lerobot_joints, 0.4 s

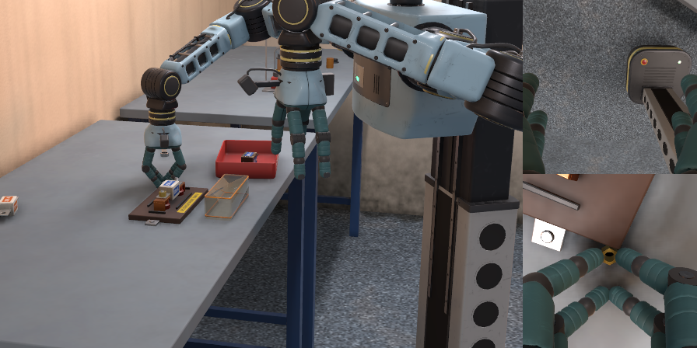R joints 93 60 -116 95 89 -67 39, 478 -326 864, 0 0 -100, 100 -8 0, 8, tips 19 -12 130, 19 12 131, -19 6 129, -19 -8 129. L joints 104 86 -81 121 -77 109 -53, 362 359 1106, 0 0 -100, 0 -100 0, 112, tips 19 66 131, 19 -66 131, -19 -66 131, -19 66 131. Torso joints 721. Base. Camera 713 1545 1466, -23 -93 -30, -97 24 0
{"right_j1.pos": 93.3, "right_j2.pos": 60.2, "right_j3.pos": -116.1, "right_j4.pos": 95.1, "right_j5.pos": 89.3, "right_j6.pos": -66.5, "right_j7.pos": 39.1, "right_grip.pos": 8, "right_thumb_x.pos": 18.8, "right_thumb_y.pos": -12.4, "right_thumb_z.pos": 130.4, "right_index_x.pos": 18.6, "right_index_y.pos": 12.2, "right_index_z.pos": 130.5, "right_middle_x.pos": -18.6, "right_middle_y.pos": 6.0, "right_middle_z.pos": 128.8, "right_ring_x.pos": -18.6, "right_ring_y.pos": -7.7, "right_ring_z.pos": 128.7, "left_j1.pos": 103.7, "left_j2.pos": 86.2, "left_j3.pos": -81.3, "left_j4.pos": 120.8, "left_j5.pos": -77.4, "left_j6.pos": 108.6, "left_j7.pos": -53.3, "left_grip.pos": 100, "left_thumb_x.pos": 18.6, "left_thumb_y.pos": 66.1, "left_thumb_z.pos": 131.0, "left_index_x.pos": 18.6, "left_index_y.pos": -66.1, "left_index_z.pos": 131.1, "left_middle_x.pos": -18.6, "left_middle_y.pos": -66.1, "left_middle_z.pos": 131.1, "left_ring_x.pos": -18.6, "left_ring_y.pos": 66.1, "left_ring_z.pos": 131.0, "t1.pos": 720.9, "forward.pos": 0.0, "left.pos": 0.0, "turn_left.pos": 0.0}

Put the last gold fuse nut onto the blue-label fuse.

{"right_j1.pos": 95.1, "right_j2.pos": 60.9, "right_j3.pos": -115.3, "right_j4.pos": 96.5, "right_j5.pos": 89.8, "right_j6.pos": -68.9, "right_j7.pos": 34.9, "right_grip.pos": 0, "right_thumb_x.pos": 18.8, "right_thumb_y.pos": -2.8, "right_thumb_z.pos": 126.8, "right_index_x.pos": 18.6, "right_index_y.pos": -3.1, "right_index_z.pos": 124.0, "right_middle_x.pos": -18.6, "right_middle_y.pos": -3.7, "right_middle_z.pos": 124.2, "right_ring_x.pos": -18.6, "right_ring_y.pos": 2.0, "right_ring_z.pos": 124.0, "left_j1.pos": 103.7, "left_j2.pos": 86.3, "left_j3.pos": -81.3, "left_j4.pos": 120.9, "left_j5.pos": -77.4, "left_j6.pos": 108.6, "left_j7.pos": -53.3, "left_grip.pos": 100, "left_thumb_x.pos": 18.6, "left_thumb_y.pos": 66.1, "left_thumb_z.pos": 131.0, "left_index_x.pos": 18.6, "left_index_y.pos": -66.1, "left_index_z.pos": 131.1, "left_middle_x.pos": -18.6, "left_middle_y.pos": -66.1, "left_middle_z.pos": 131.1, "left_ring_x.pos": -18.6, "left_ring_y.pos": 66.1, "left_ring_z.pos": 131.0, "t1.pos": 720.9, "forward.pos": 0.1, "left.pos": 0.1, "turn_left.pos": 0.0}
